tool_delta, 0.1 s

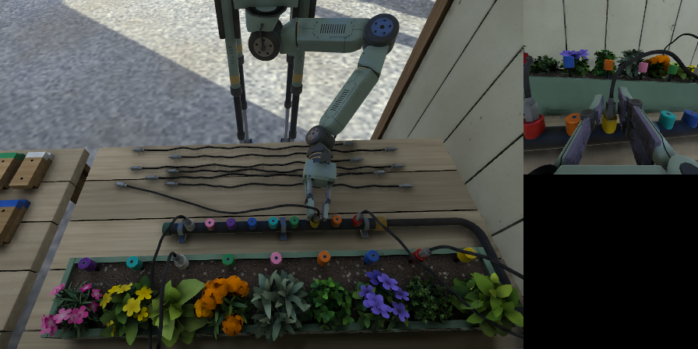R 130 628 300, -15 1 -99, -99 -8 15, 24. Base. Camera 716, -2 83 55, 100 2 0

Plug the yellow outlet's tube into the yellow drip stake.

R502501496501500499500 B500500500
